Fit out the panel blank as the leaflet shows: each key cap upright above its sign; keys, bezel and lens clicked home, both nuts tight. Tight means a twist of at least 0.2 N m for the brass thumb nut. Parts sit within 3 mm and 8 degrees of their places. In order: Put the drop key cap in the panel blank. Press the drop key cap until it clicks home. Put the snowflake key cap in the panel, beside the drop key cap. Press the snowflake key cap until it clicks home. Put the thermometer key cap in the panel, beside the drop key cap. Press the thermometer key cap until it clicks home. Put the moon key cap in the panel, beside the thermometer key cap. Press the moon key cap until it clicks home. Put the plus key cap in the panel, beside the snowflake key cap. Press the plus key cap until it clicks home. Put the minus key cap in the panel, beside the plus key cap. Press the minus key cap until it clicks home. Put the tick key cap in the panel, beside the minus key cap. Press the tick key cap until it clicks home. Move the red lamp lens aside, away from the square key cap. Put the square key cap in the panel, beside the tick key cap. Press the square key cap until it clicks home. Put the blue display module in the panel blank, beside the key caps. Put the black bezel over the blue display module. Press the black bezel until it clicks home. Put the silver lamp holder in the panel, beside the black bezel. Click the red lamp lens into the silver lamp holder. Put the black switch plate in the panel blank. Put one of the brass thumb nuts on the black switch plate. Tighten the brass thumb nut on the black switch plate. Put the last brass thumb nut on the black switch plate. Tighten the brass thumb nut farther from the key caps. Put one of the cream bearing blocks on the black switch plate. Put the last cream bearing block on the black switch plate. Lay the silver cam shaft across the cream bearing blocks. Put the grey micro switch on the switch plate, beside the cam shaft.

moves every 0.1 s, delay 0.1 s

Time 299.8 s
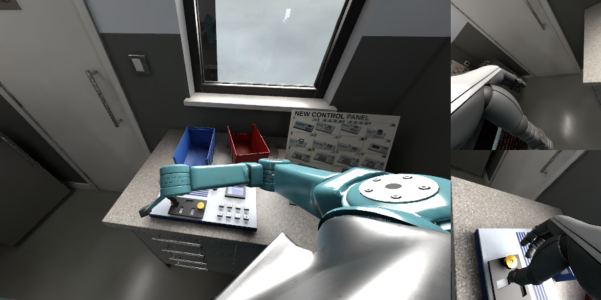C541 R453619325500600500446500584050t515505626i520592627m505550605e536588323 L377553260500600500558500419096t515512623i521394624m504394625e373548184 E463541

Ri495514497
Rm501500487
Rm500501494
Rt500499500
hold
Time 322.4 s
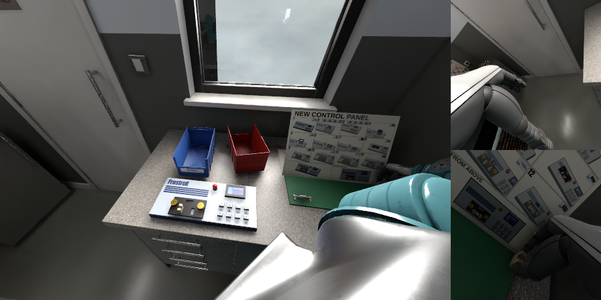C541 R665632343500600500523500597010t515528625i515563626m507543574e619560267 L377553260500600500558500419096t515512623i521394624m504394625e373548184 E463541

R500499500m500500497
R500493500t501516496i502486496m500500497
R498485500m500500497
R491475499t501515496m500500497
R483468499499500500500
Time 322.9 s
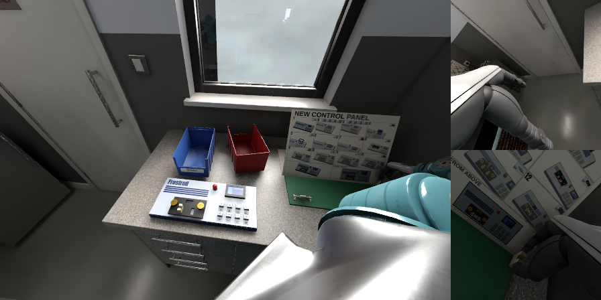C541 R665629343500600500523500597009t515529625i515563626m507544570e619558266 L377553260500600500558500419096t515512623i521394624m504394625e373548184 E463541

R467469500498500501500i502485495m500500497
R450475503497500501500
R440485506495499501500
R435494508494499502500m500500497
R434499510493499503500
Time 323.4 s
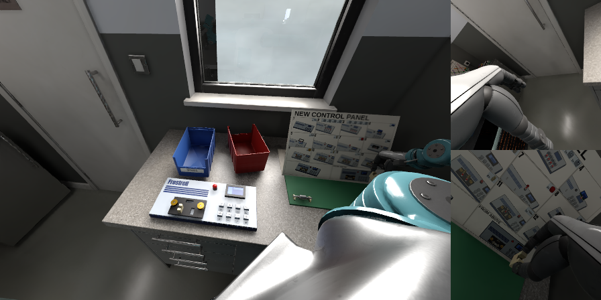C541 R645615344500600495523505597009t515529625i515563626m507544566e621538259 L377553260500600500558500419096t515512623i521394624m504394625e373548184 E463541

R434500510493500503500
R434501510493500502500m500501498e499495521
R434501510493499502500
R435500508494499502500
R435500505495499502500
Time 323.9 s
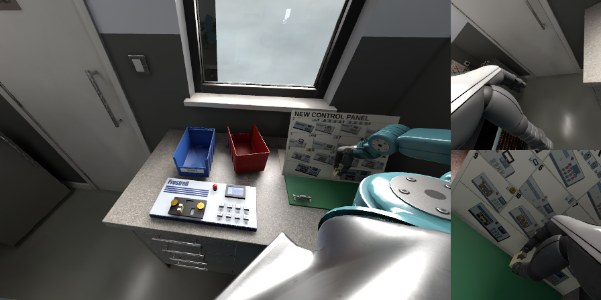C541 R610615349497598483521517596009t515529625i515563626m507545563e621531270 L377553260500600500558500419096t515512623i521394624m504394625e373548184 E463541

R434500502496499501500
R434500499496499501500e493511532
R434500495e491513533
R435500492e489513534
R436500488501499501500
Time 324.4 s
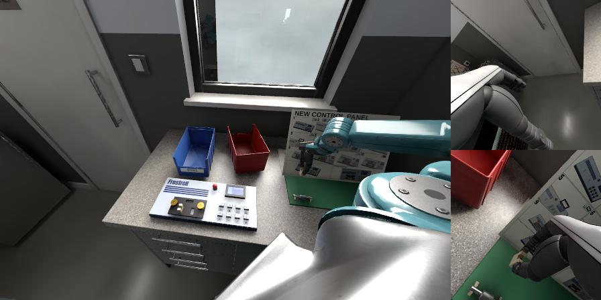C541 R571615350496597476519525595009t515529625i515563626m507545562e616536291 L377553260500600500558500419096t515512623i521394624m504394625e373548184 E463541

R436500485502499500500
R436500482502499500500
R437500480503499500500
R438500478504499500500
R438500476505499499500
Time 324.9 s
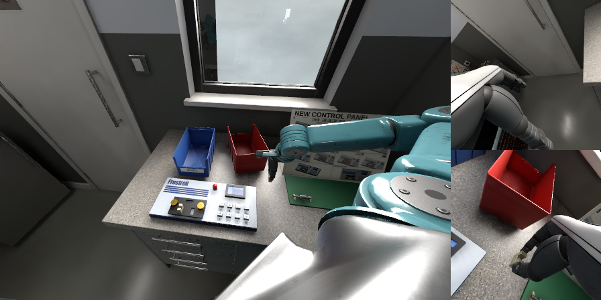C541 R537615342496598480517520596009t515529625i515563626m507545562e602543315 L377553260500600500558500419096t515512623i521394624m504394625e373548184 E463541

R438500474505500499500e437519550
R439500474506500499500
R439500474506499499500
R439501473505499499500
R438501472505499500500e411511515
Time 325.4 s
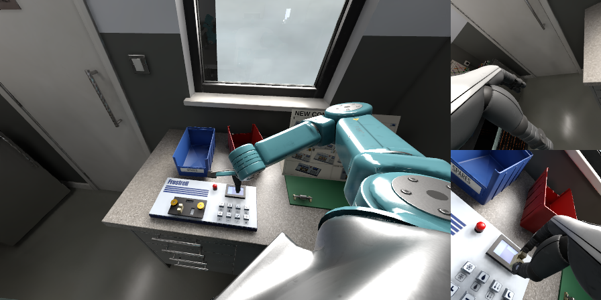C541 R505615329499600491516510598009t515529625i515563626m507545562e564555336 L377553260500600500558500419096t515512623i521394624m504394625e373547184 E463541

R438502473505499500500e409493507
R441505477505499499500e413483498
R447509481504499499500e426484490
R460516486e448495487
R474520492501500501500
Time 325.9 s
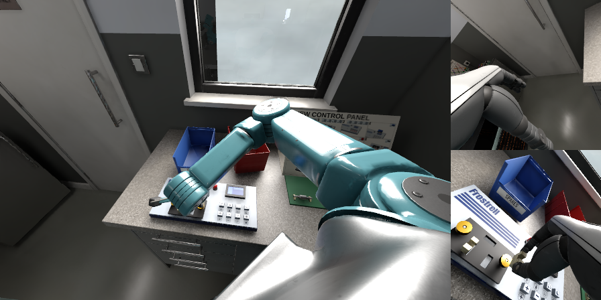C541 R475618318501600499516501599009t515529625i515563626m507545562e523550336 L377553260500600500558500419096t515512623i521394624m504394625e373548184 E463541

R488514497
R496505499
hold
hold
hold
R500501500501500500500
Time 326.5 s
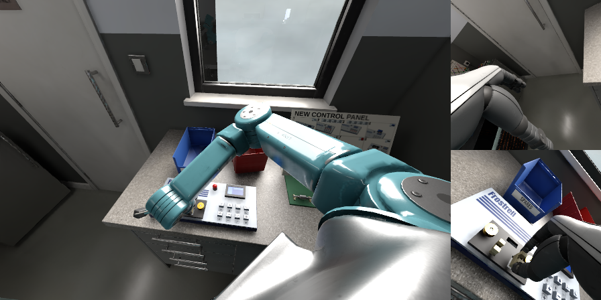C541 R469623317500600500516500599009t515529625i515563626m507545562e520553334 L377553260500600500558500419096t515512623i521394624m504394625e373548184 E463541

R500502500502500501500
R500504500
R500505500
R500506500
R500506500
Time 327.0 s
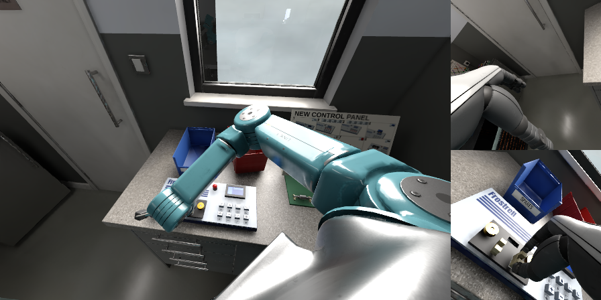C541 R469625317499600502516499599009t515529625i515563626m507545562e519554334 L377553260500600500558500419096t515512623i521394624m504394625e373548184 E463541

R500505500
R500503500
hold
hold
Rt501510497i502490497
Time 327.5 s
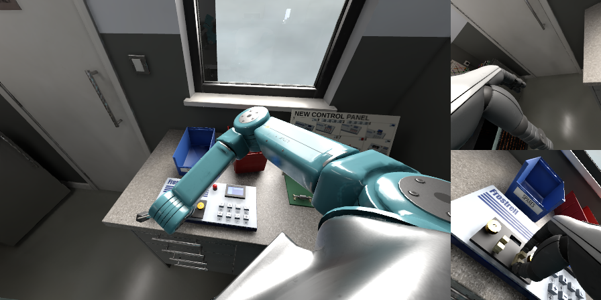C541 R469626317499600502516499599011t515528624i515563626m507545562e519555334 L377553260500600500558500419096t515512623i521394624m504394625e373548184 E463541

R500501500t500503499i500497499
Rt500499500i500501500
R500500500t500499500i500501500
R500499500t500498500i500502500
R500498501t500498500i500502500
R500492501t500495500i500505500m500500502
R501485500500499500500t500497500i500504500m500499506
R505475500500493500500t500499500m499500507
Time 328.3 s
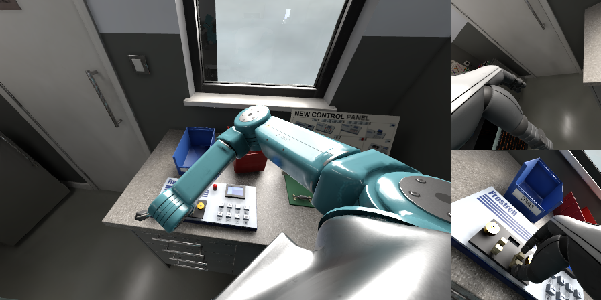C541 R469623317499600502515499599018t515524625i515569626m507544564e520553334 L377553260500600500558500419096t515512623i521394624m504394625e373548184 E463541

R512469502499486500500m499500506e521473511
R526468506496477500500i500499500m500500506e546466516
R540474508493470499500m500499504e574468516
R549483510490465497500m500499503e595475507
R551491510489462495500m500500502e602483493
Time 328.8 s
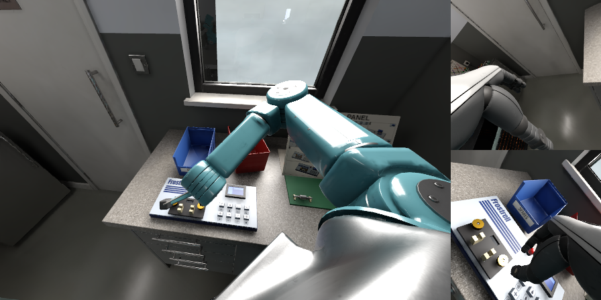C541 R485609320502600492471508595017t515524625i515569626m506543573e550539340 L377553260500600500558500419096t515512623i521394624m504394625e373548184 E463541

R549496508490461494500e597492480
R546499507491461493500e585499472
R544500508493460494500e570502467
R543500508495460494500
R542500507497460495500
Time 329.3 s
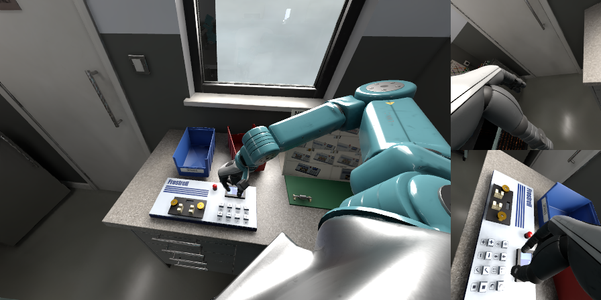C541 R511608323521597486418526551017t515524625i515569626m507544574e592538324 L377553260500600500558500419096t515512623i521394624m504394625e373548184 E463541

R543500506499459497500
R544500505500459499500
R544500506501459501500
R546501506500459503500
R548500507499458504500e519515468
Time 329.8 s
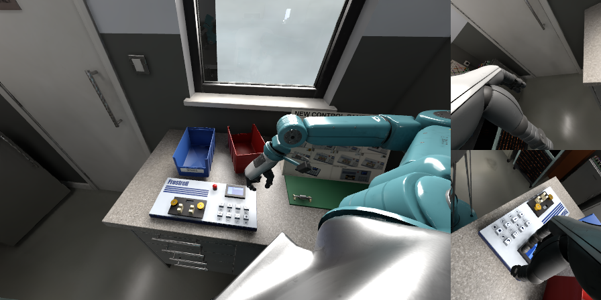C541 R534608326524597504405525483017t515524625i515568626m507544574e610546304 L377553260500600500558500419096t515512623i521394624m504394625e373548184 E463541

R550500507497458506500
R551501508495458507500
R553504509493458507500
R554507510492459506500
R551515509492462504500
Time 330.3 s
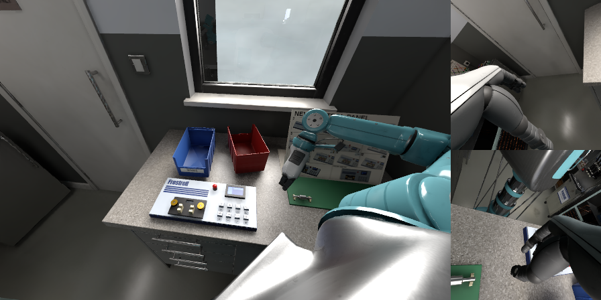C541 R560610330504600507440508420017t515524625i515568626m507544574e614549295 L377553260500600500558500419096t515512623i521394624m504394625e373548184 E463541

R545525508493465502500
R533532506495471500500
R519533504498478498500
R508524502500486498500
R503510500
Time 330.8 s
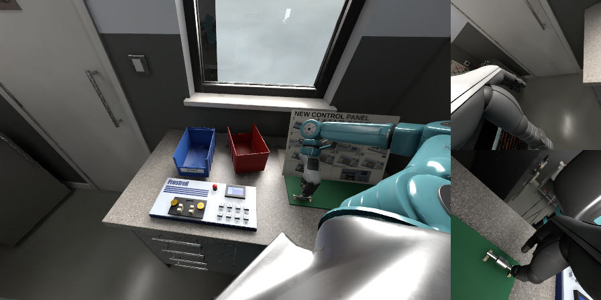C541 R574623332499600500480500402017t515524625i515568626m507544574e610546303 L377553260500600500558500419096t515512623i521394624m504394625e373548184 E463541

R501502500
hold
hold
R503505500500499500500
R506510499
R506513499e498496506
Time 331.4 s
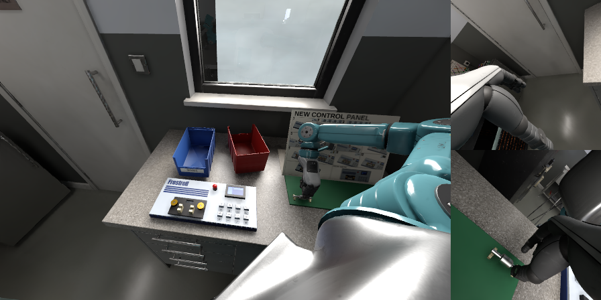C541 R576626332500600500483500401017t515524625i515568626m507544574e609546305 L377553260500600500558500419096t515512623i521394624m504394625e373548184 E463541

R504515499e496495508
R502515500
R500513500
R500510500
R500507500
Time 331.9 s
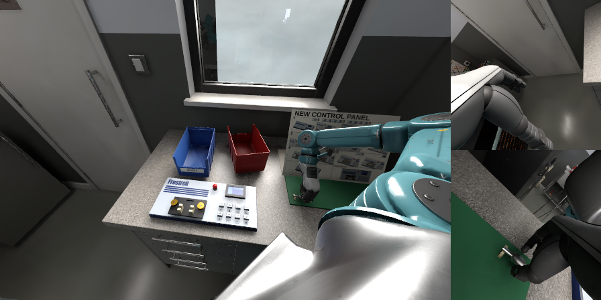C541 R577633331500600500484500401017t515524625i515568626m507544574e607544308 L377553260500600500558500419096t515512623i521394624m504394625e373548184 E463541

hold
hold
hold
R500500500500499500500t500506500i500493500
R500500500500498500500
R500500500500499500500i500493500
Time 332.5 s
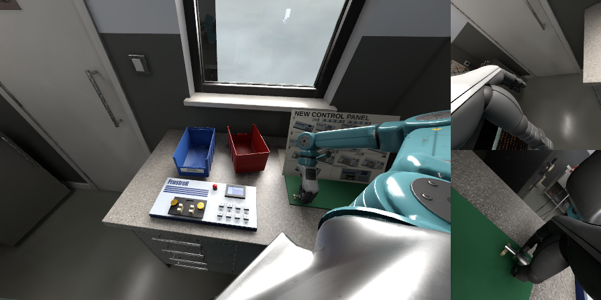C541 R577634331500600500484500401013t515527625i515566626m507544574e606544309 L377553260500600500558500419096t515512623i521394624m504394625e373548184 E463541

R500500500500501500500t501505500i501492500
Rt500505500i501493500
R500500500500499500500t500501500i500496499
R500500500500499500500t500505498i501492497m500500499
R500500500500501500500t501510496i502488495m500500497
